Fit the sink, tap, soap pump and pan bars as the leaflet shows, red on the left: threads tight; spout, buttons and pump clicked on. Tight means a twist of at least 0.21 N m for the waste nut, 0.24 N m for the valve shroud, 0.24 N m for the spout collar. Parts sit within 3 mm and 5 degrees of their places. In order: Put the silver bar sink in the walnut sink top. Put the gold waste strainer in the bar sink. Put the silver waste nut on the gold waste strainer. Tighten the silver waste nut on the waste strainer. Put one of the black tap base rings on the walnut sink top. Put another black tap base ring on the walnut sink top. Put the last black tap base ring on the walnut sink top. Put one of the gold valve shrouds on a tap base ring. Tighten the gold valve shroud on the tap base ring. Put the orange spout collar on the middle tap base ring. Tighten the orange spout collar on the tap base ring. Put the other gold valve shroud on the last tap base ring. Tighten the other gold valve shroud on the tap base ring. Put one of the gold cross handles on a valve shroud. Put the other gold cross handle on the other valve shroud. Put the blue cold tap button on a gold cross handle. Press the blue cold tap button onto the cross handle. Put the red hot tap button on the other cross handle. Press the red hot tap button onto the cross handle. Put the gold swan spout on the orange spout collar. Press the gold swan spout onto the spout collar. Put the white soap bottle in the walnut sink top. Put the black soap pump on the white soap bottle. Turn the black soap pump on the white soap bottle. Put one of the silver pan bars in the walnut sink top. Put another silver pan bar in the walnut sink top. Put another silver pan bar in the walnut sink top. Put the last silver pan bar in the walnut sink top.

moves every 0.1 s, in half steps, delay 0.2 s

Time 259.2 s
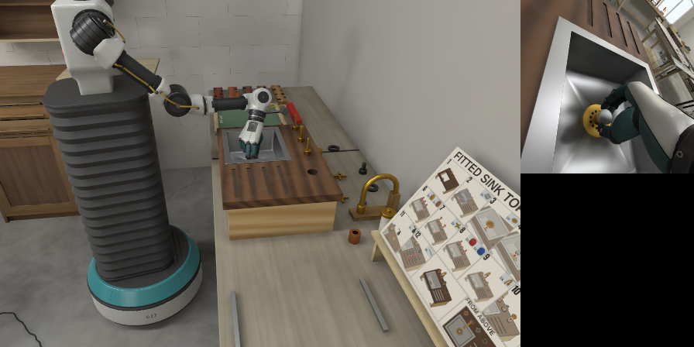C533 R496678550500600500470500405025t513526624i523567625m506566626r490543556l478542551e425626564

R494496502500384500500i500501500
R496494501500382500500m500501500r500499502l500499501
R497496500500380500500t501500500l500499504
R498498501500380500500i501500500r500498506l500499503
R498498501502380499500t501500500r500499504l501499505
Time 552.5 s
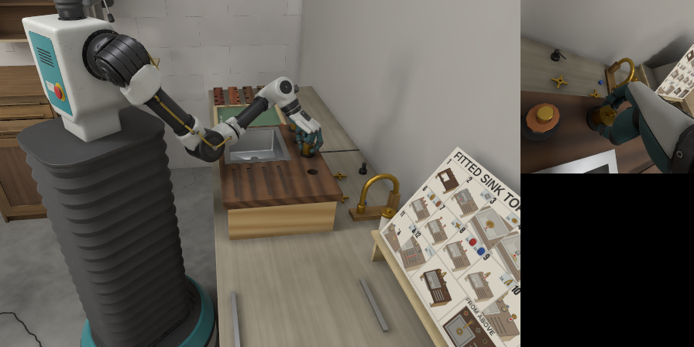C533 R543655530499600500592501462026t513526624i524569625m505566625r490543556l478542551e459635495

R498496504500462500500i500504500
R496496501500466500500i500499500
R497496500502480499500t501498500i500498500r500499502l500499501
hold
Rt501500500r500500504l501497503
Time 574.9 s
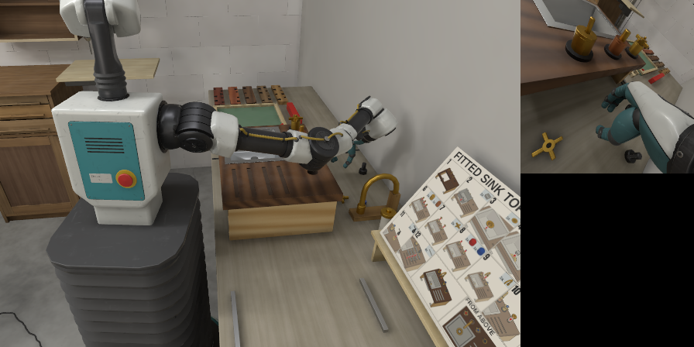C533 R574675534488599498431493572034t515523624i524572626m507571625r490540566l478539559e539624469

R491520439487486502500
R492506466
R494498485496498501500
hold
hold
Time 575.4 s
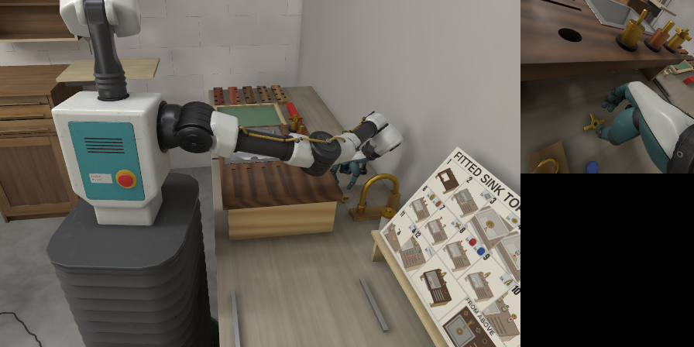C533 R574684515486598483421500561034t515523624i524572626m507571625r490540566l478539559e539624464

hold
hold
hold
R493496498
hold
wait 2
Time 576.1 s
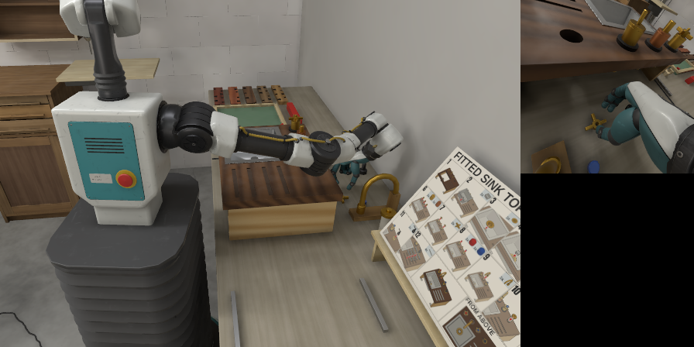C533 R574684515486597482421500561034t515523624i524572626m507571625r490540566l478539559e539625465

R493516498502500499500t500497500i500503500m499503500
R493538498
R493550498
R493544498
R493534498
R493524498
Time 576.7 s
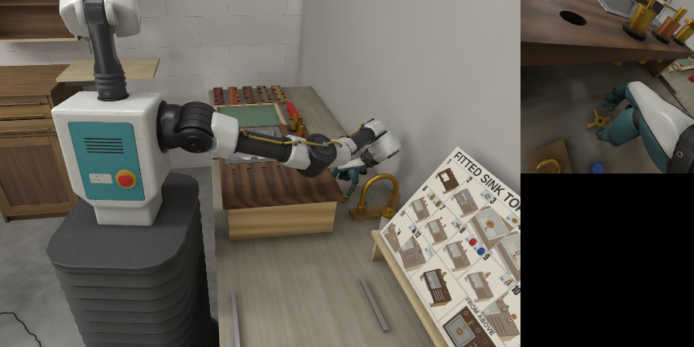C533 R574691515486597482421500561039t515520624i524575626m506574625r490540566l478539559e537628468

R492510496
hold
hold
hold
Rm501500500
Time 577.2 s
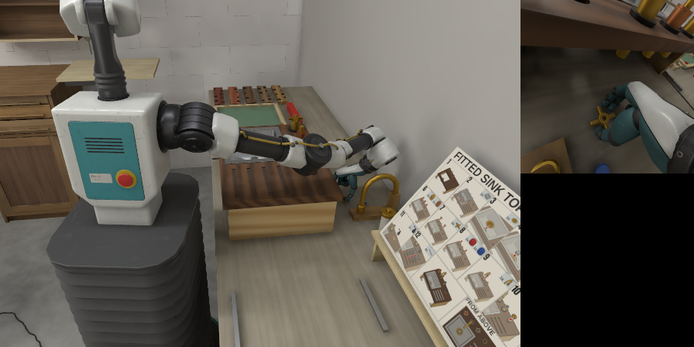C533 R574696515486597482421500561040t515520624i524575626m506574625r490540566l478539559e535630473

Rt500506500i500493500m500495500
Rm500495500
Ri500493499m500495500
Rt500504500i500493499m500495500
Rt500504500i500494500m500495500
Rt500501500i500498500m500495500
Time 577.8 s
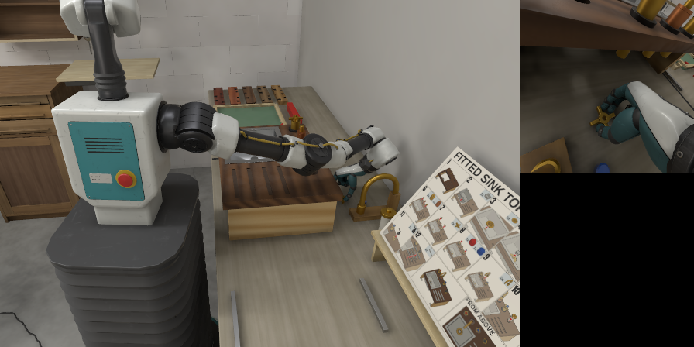C533 R574696515486597482421500561027t515525624i524567625m506569625r490540566l478539559e535630473

Rt500504499m500499499
Rt501511497i499497498m500497498r500500498l501500498
Rt502518495i499494498m500494497r500500497
Ri499493498r500500497l501500497
R493494498i499492498m499492497r500500497
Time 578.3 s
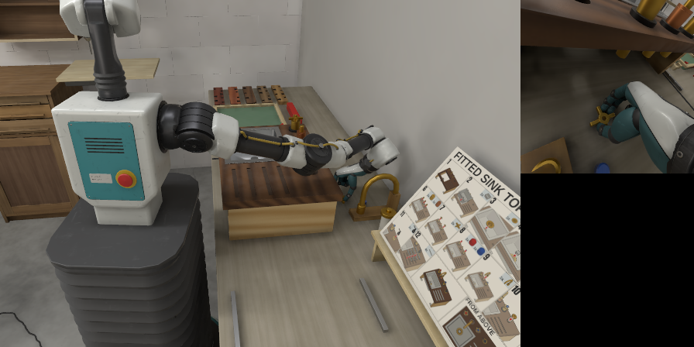C533 R574696515486597482421500561023t515528624i523564625m507567625r490540565l479539558e535630473

Rt501515496r500500497l501500498
Rr500500497l500500498
Rr500500497l500500498
hold
Rr500501497l500501498
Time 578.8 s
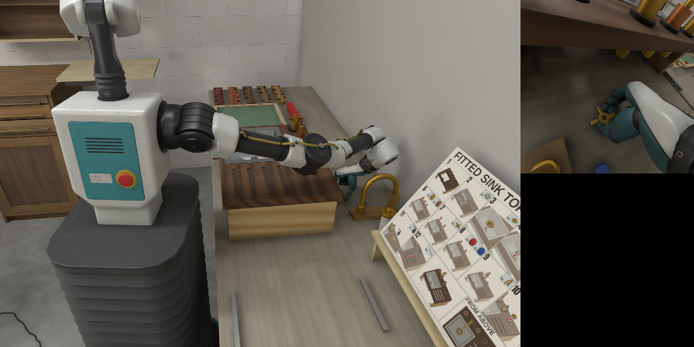C533 R574696515486597482421500561021t515529624i523564625m506566625r490540560l479539555e535630474

hold
R492494496
Rr500501499l500501499
hold
R492494496
Rr499501499l500501499
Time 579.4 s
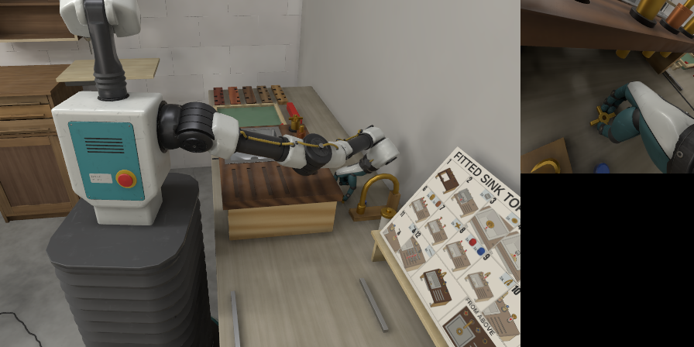C533 R574696515486597482421500561021t515529624i523564625m506566625r490541557l479540552e535630473

hold
R495492496
R498484504500500497500
R502470516502502493500
R510450533504504489500
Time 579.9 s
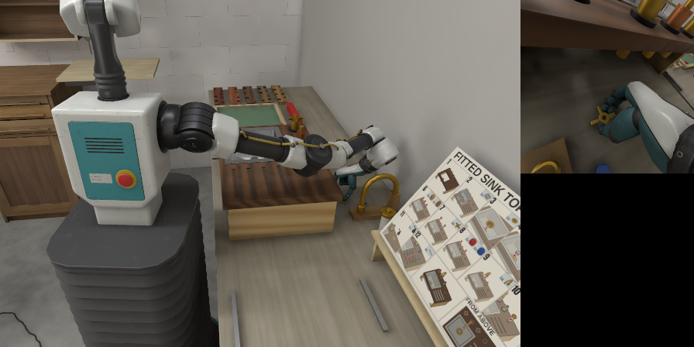C533 R574696515486597482421500561021t515529624i523564625m506566625r490542556l478542551e535630472

R518430544505504484500
R522406559508508481500
R523390567512512479500
R519378571513516480500t500515496i500492498r500501500
R510378570516516485500
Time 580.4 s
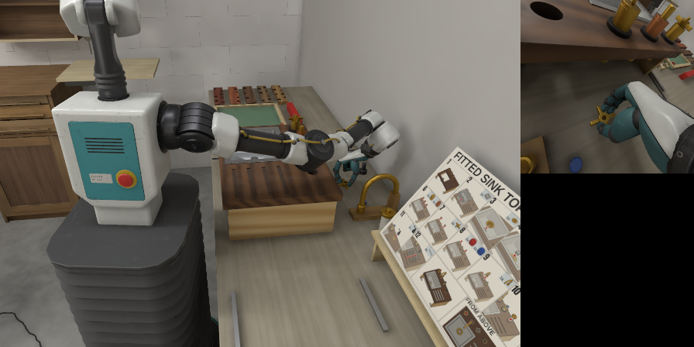C533 R578684525496599486423506564021t515529624i523564625m506566625r490542556l478542551e536627474

R499374568517520492500
R489376566519522498500
R480378560519522506500
R477386553519518508500
R479404536514514509500
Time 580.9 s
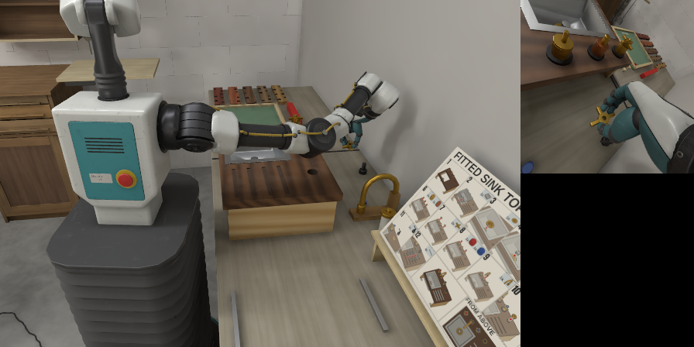C533 R581654543504600499435504576021t514528624i523563625m506566625r490543556l478542551e537619478

R486430518
R492460503
hold
hold
hold
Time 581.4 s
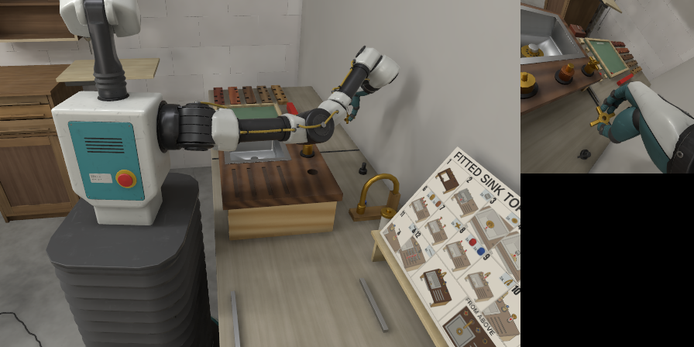C533 R578634552499600508443493582021t514528624i523563625m506566625r490543556l478542551e536613483

hold
hold
R495498496
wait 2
R496496495
hold
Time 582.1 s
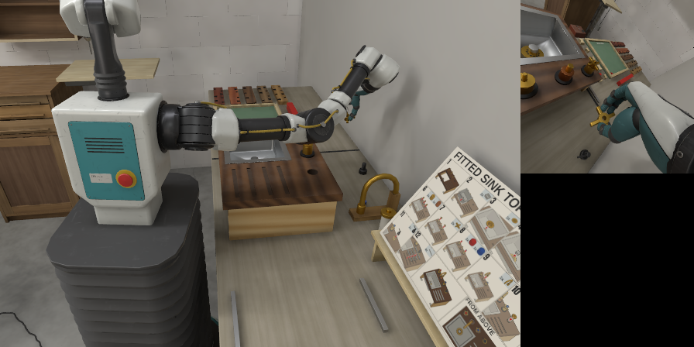C533 R578635552499600508443493582021t514528624i523563625m506566625r490543556l478542551e536613484

hold
R495492496t502516495m499493498
R495480496e498482501
R495466496503500500500e497466502
R496450495e495450504
R495442494e493444510
R495440496e492442513
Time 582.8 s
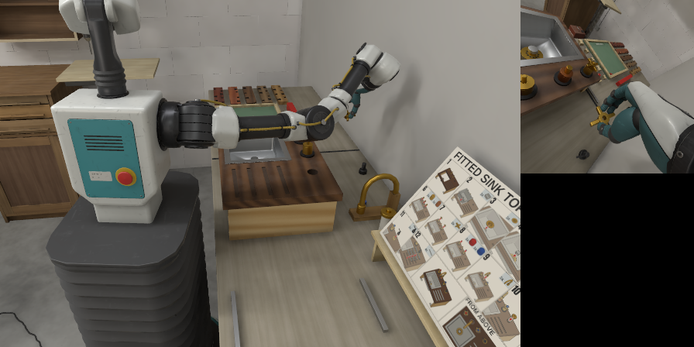C533 R578631552499600509443493582021t515529624i523564625m506566625r490543556l478542551e536610483

R495448496e493446510
R495458496e495450506
R495458496e495450506
R495456496e495450506
R495458496e496452505
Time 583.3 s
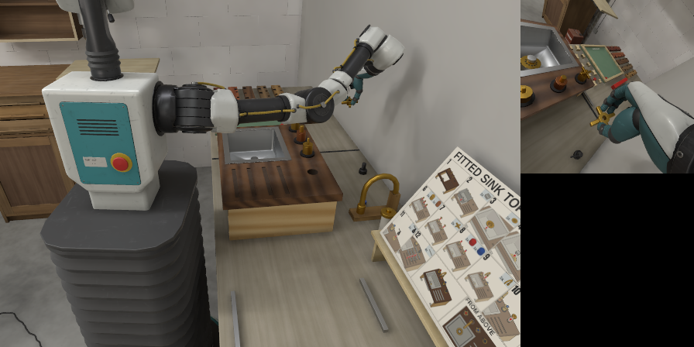C533 R579619552499600509443492581021t515529624i523564625m506566625r490543556l478542551e535598485

R495456496e496450505
R493456498e496450505
R493454498e496448505
R495458496499502498500e496450505
R495464496e498454501
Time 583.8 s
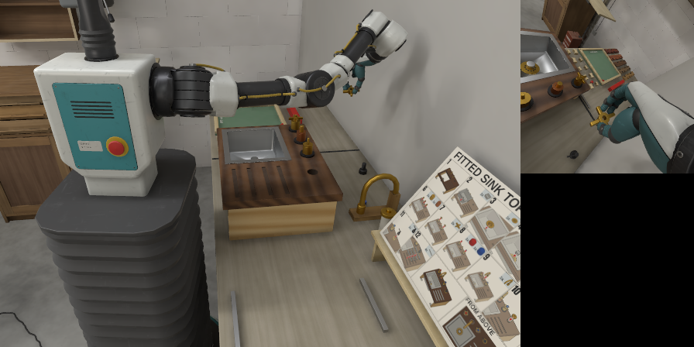C533 R579610552499600509443492581021t515529624i523564625m506566625r490543556l478542551e534586486

R495476496e499468498
R494488495500500500500
hold
hold
R495494496
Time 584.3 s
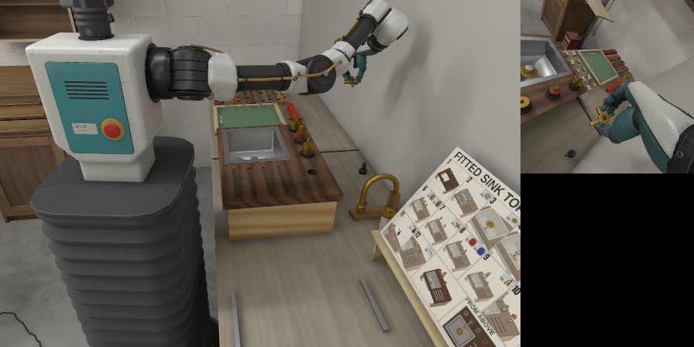C533 R579602552500600508443493582021t515529624i523564625m506566625r490543556l478542551e534578485

hold
hold
B492499499
B480498496
B471498495
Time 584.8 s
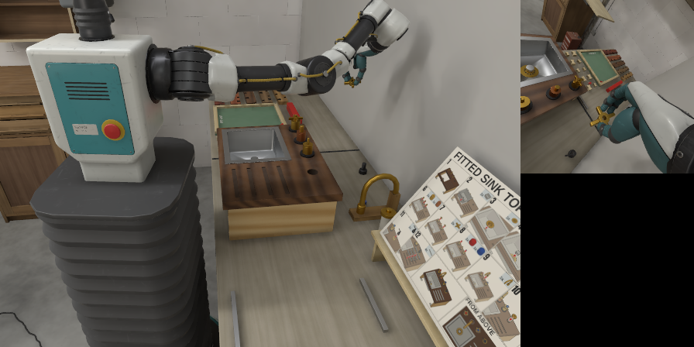C533 R579602552499600508443493582021t515529624i523564625m506566625r490543556l478542551e533578486

B474498496
B485498498
hold
hold
hold
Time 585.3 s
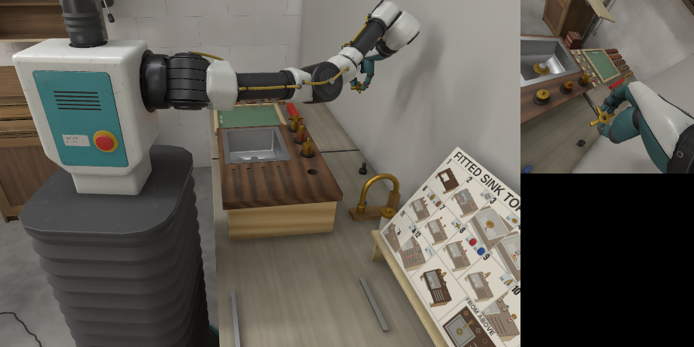C533 R581601536500600509444492583021t515529624i523564625m506566625r490543556l478542551e535578473

hold
hold
hold
hold
hold
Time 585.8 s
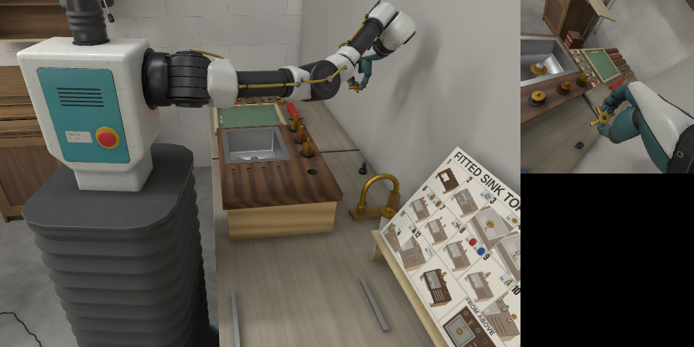C533 R580603541499600508444493582021t515529624i523564625m506566625r490543556l478542551e535578474

hold
hold
R476514495497496502500
R456530488494490505500
R432554483488484507500
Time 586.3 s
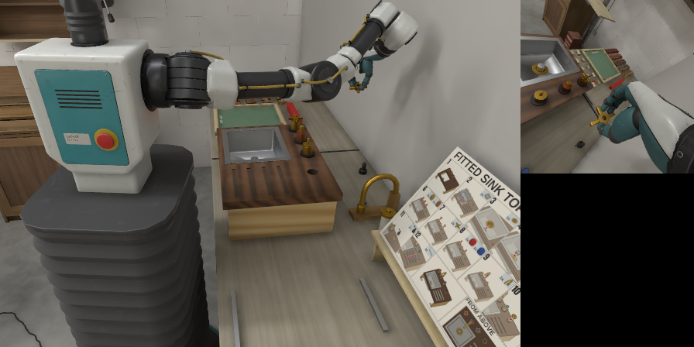C533 R581602540499600508444493583021t515529624i523564625m506566625r490543556l478542551e535578474

R417566480484478509500
R406578481483476510500
R401580482484476512500
R401582482482476513500
R407580483482476513500
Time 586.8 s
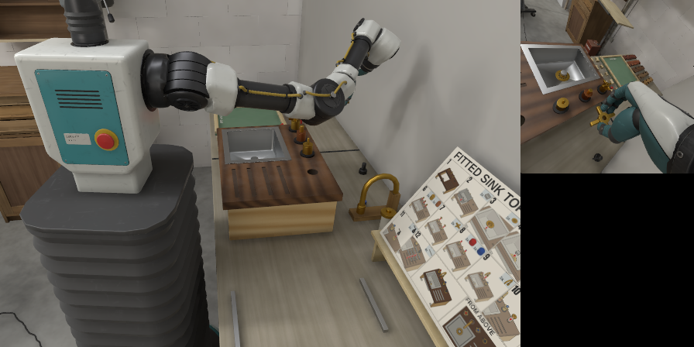C533 R567615537494600499434497575021t515529624i523564625m506566625r490543556l478542551e537589464

R420568488486480511500
R437554490489486508500
R462544493489494506500
R481538494491502504500
R493524498
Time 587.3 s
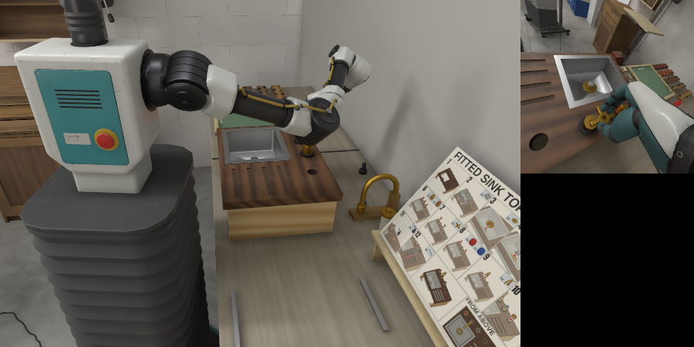C533 R544635532486597482421500561021t515529624i523564625m506566625r490543556l478542551e534600460

hold
hold
hold
hold
hold
R499494498
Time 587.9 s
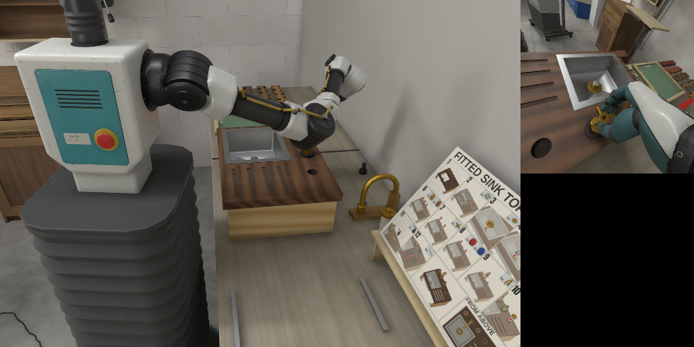C533 R542641532484596478422501562021t515529624i523564625m506566625r490543556l478542551e532603461

hold
R499494498
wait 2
Rt501515496m500492497
hold
R498500497
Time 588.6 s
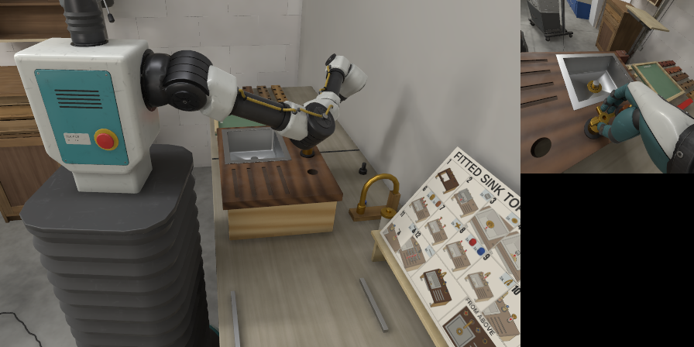C533 R543641532484596478422501562021t515529624i523564625m506566625r490543556l478542551e532603461

R498504497498500501500
R498508497
R496508498
R498508497
R498508497
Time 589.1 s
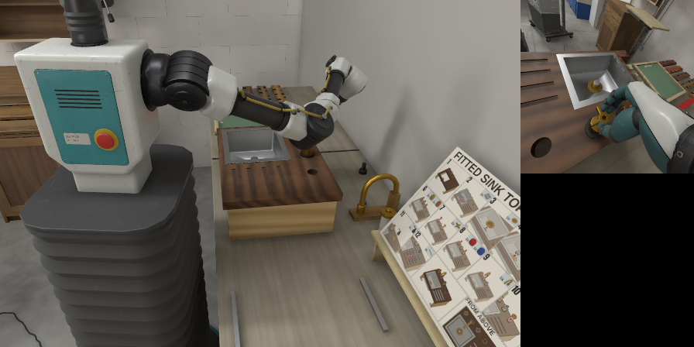C533 R543643532483596478422501562021t515528624i523564625m507566625r490543556l478542551e531603462

R499508498
R497508500
R497506500
R496506498
R496508498
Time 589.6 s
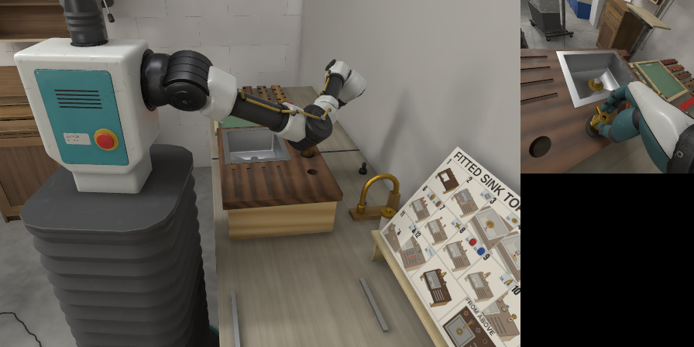C533 R543645532483596478422501562021t515528624i523563625m507566625r490543556l478542551e530605462

R496508498
hold
hold
R499496498
hold
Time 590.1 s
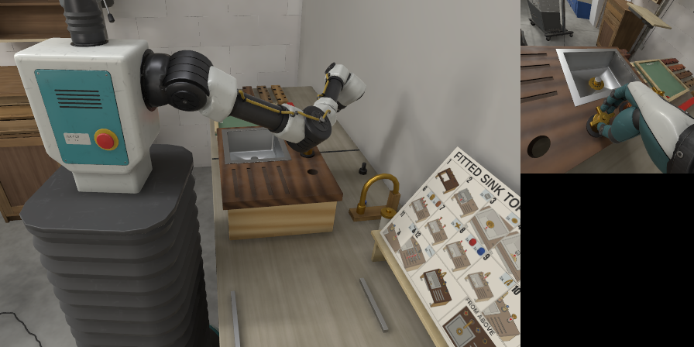C533 R543648532483596478422501562021t515528624i523563625m507566625r490543556l478542551e530606462

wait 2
Rt501508498i500496499m499496499
R496492498t499500500i500499500m500499500
R496486498t500498500i500502500m500502500
R499478498t500496500i500504500m500504500
R503462500502498496500t500496500i500505500m500505500
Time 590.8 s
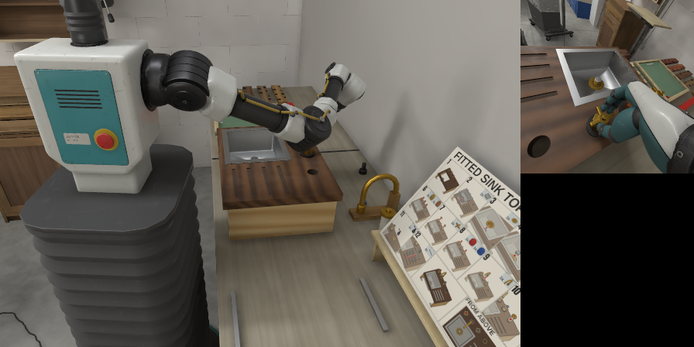C533 R543648532483596478422501562024t515527624i523564625m507567625r490543556l478542551e530605462

R512446506507496492500i500505500m500503500r500499502l500499501
R534426512515494484500r500500504l501498505
R556412521523490475500i500502500r500499503l500499503
R569400525530486467500r500498506l501499505
R576396528533484465500l501499504
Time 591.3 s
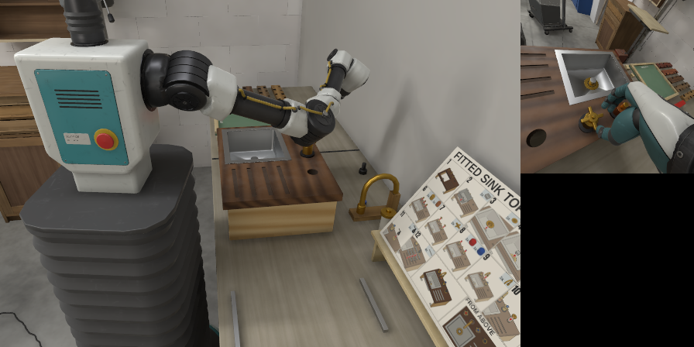C533 R548636534491598484420503560033t514522624i523570625m507571625r490542559l478540554e532601463

R576398528533486465500t501500500r500499505
R576398528532486463500r500500502l500500502
R576398528534486462500r500500502
R576400528534484462500l500500501
R575404526533486465500
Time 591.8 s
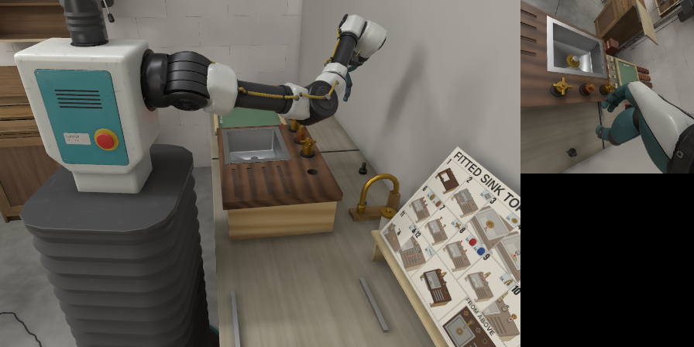C533 R568611543521597513415512551034t515522624i523571625m507571625r490540565l479539559e534591469

R567412525529486468500
R552428519522490473500
R534448512517492480500
R516472505
hold
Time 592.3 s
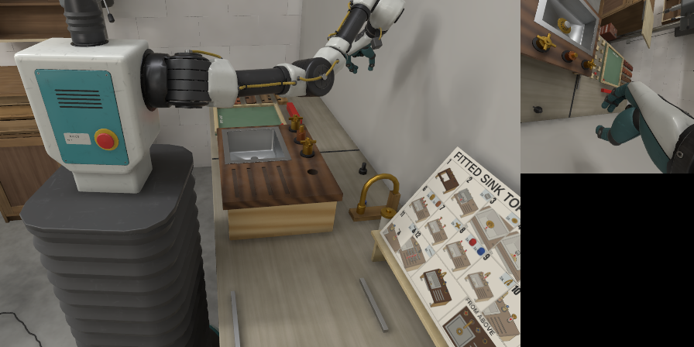C533 R585592550540584537414521546034t515522624i523571625m507571625r490540566l478539559e531577480

R496496498
hold
R495496496502500499500
hold
hold
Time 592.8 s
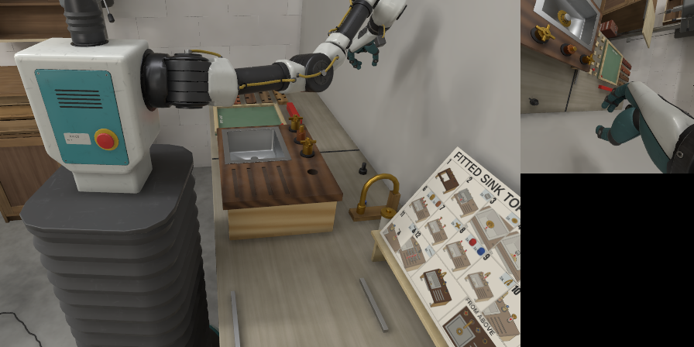C533 R588588551543580541414523545034t515522624i523571625m507571625r490540566l478539559e531575481

hold
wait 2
R494498495
hold
hold
R496496495
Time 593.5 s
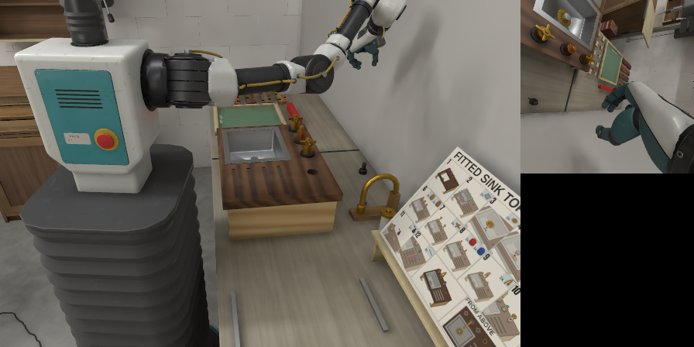C533 R588589551544580541414523546034t515522624i523571625m507571625r490540566l478539559e531576481

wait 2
B502501497
B510505490
B521510481
B530514472
B537517466
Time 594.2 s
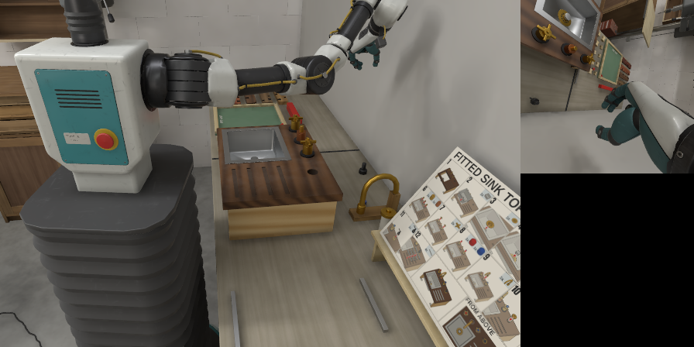C533 R589588549544580541415523547034t515522624i523571625m507571625r490540566l478539559e531576480

B540518463
B539518464
B533516469
B525512476
B515507485
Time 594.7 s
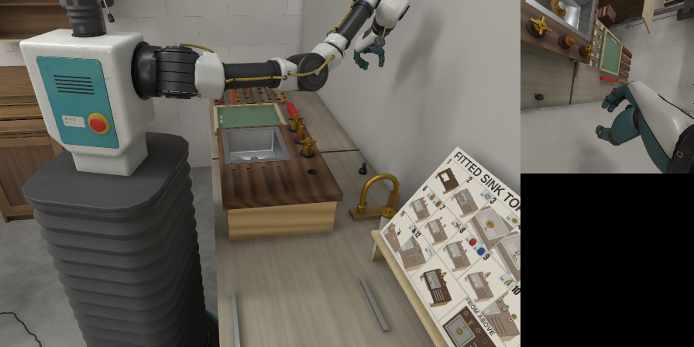C533 R593588549549580535421524556034t515522624i523571625m507571625r490540566l478539559e528576486

hold
hold
hold
hold
hold
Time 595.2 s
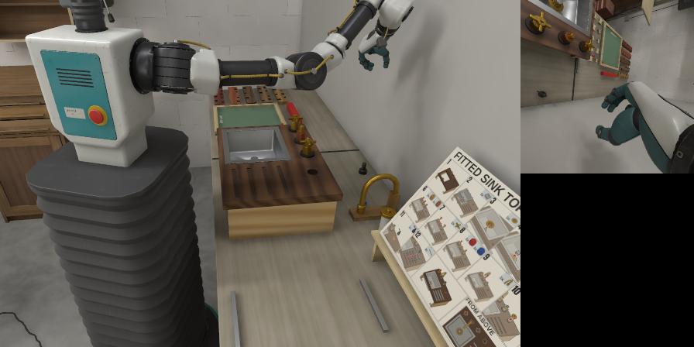C533 R596589547550580533424523560034t515522624i523571625m507571625r490540566l478539559e528576487

hold
hold
hold
hold
hold
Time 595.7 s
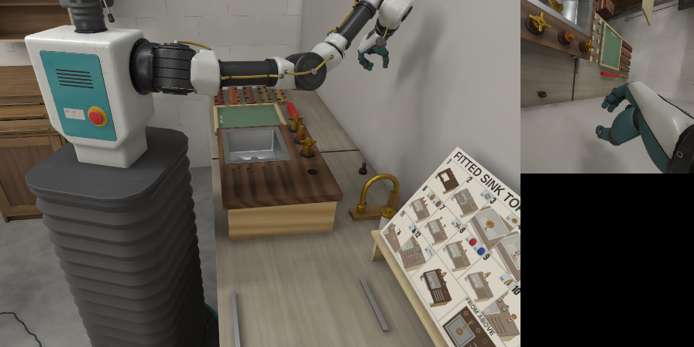C533 R596589547550580533424523560034t515522624i523571625m507571625r490540566l478539559e528576487

hold
R494498499
R494506499e501504502
R493516498e501516502
R495530496e501530502
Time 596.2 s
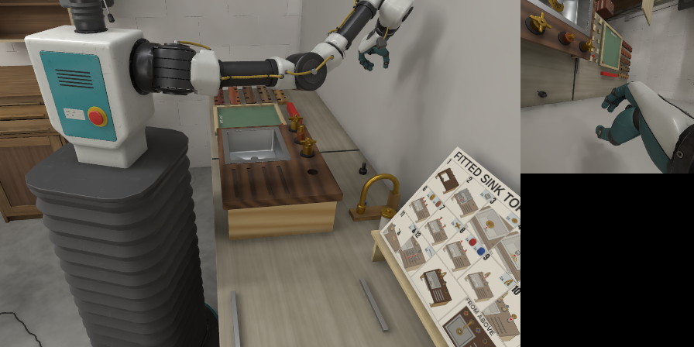C533 R596589547550580533424523560034t515522624i523571625m507571625r490540566l478539559e528576487

R495540496e501542502
R495550496e503550498
R495554496e504556495
R495552496e505552496
R494546499500500500500e503548500
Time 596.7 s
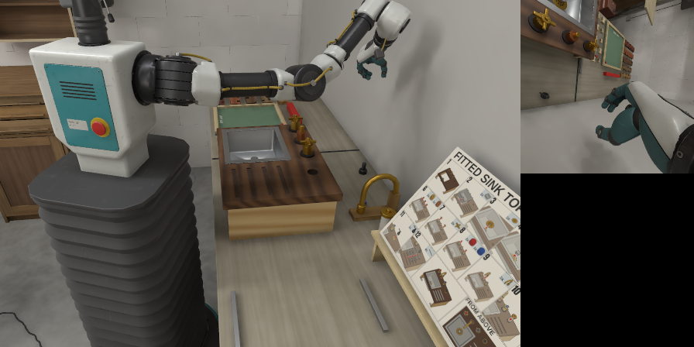C533 R596596547550580533424523560034t515522624i523571625m507571625r490540566l478539559e528585487

R494542499e503546500
R495538496e503542500
R495540496e504544499
R495538496e503544500
R496540498e504546499
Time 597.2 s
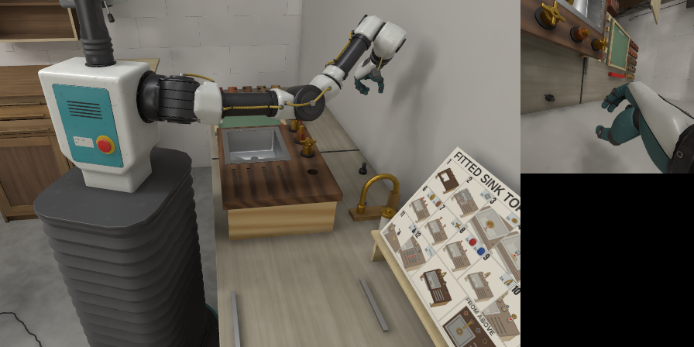C533 R596611547550580532424523560034t515522624i523571625m507571625r490540566l478539559e529598486

R496542498e504546499
R496542498e506548498
R495540496e506548498
R495542496e506550498
R495544496e508552497
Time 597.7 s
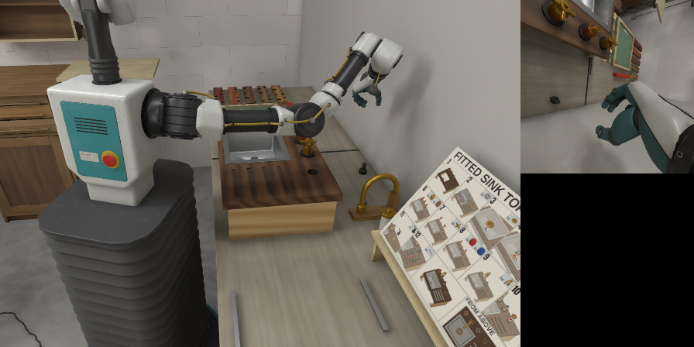C533 R596622547550580532424523560034t515522624i523571625m507571625r490540566l478539559e530610485

R496544498e506552495
R496542498e506550495
R495536496e508546497
R496526495e507542502
R496514495e504528502
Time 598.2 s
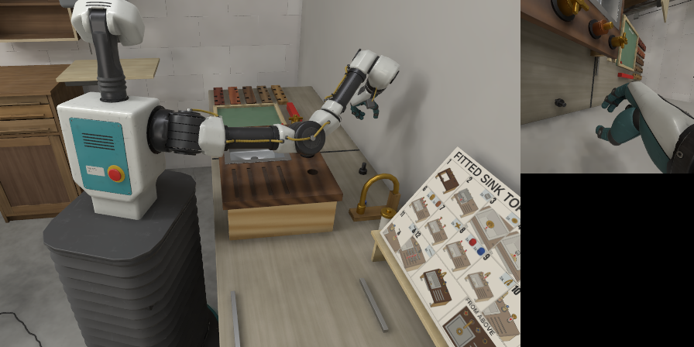C533 R596634547550580532424523560034t515522624i523571625m507571625r490540566l478539559e532624484

R495502496
hold
R495496496
hold
hold
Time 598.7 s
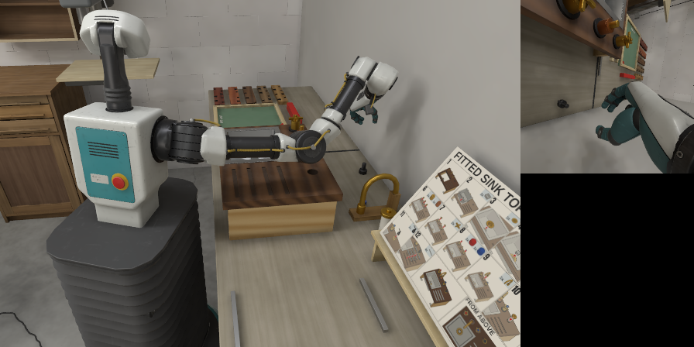C533 R596637547550580533424523560034t515522624i523571625m507571625r490540566l478539559e533629484

R500522490495500504500t500501500m500499500
R504546479492502509500
R505576461484504515500
R506592445479506518500
R502600433474506522500
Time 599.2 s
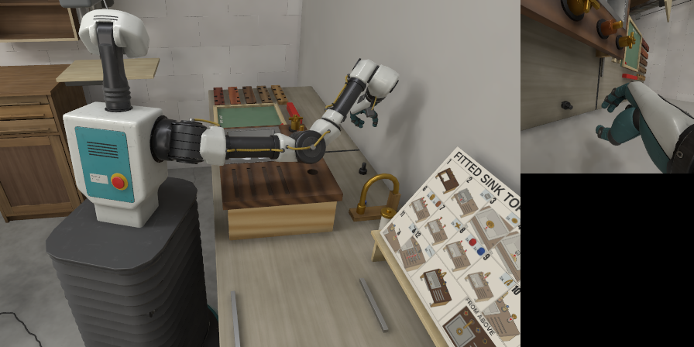C533 R596641545548582530423523560033t515523624i523571625m507570625r490540566l478539559e533630483

R498600424474506525500
R490598417474506525500
R484594412474506525500
R481582412474508525500
R478572414475508524500
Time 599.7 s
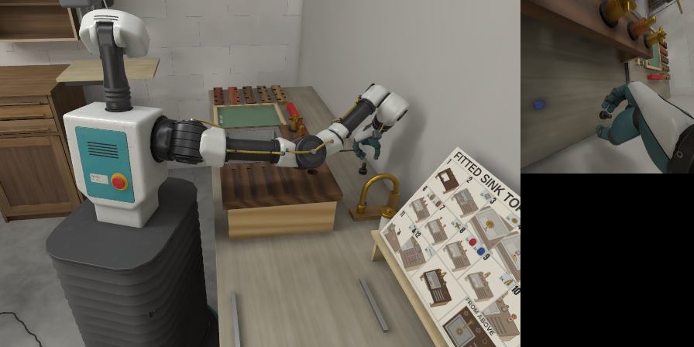C533 R598664531534593512422521559032t515523624i523571625m507570625r490540566l478539559e533633479

R478554431480506520500
R480536450485504514500
R483514475
R489502488497500502500
hold
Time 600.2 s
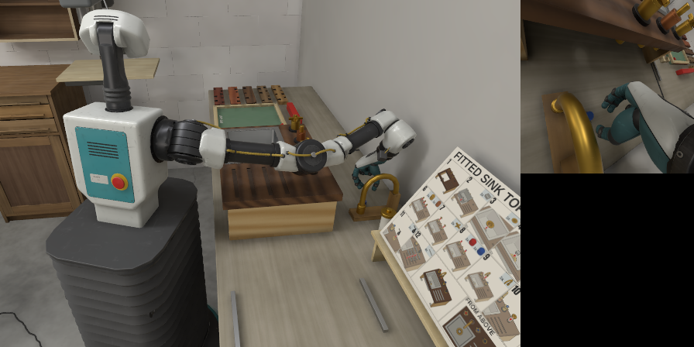C533 R594683510515598491422517560032t515523624i523571625m507570625r490540566l478539559e533635477

hold
hold
R492510496
R491524494
R489532496
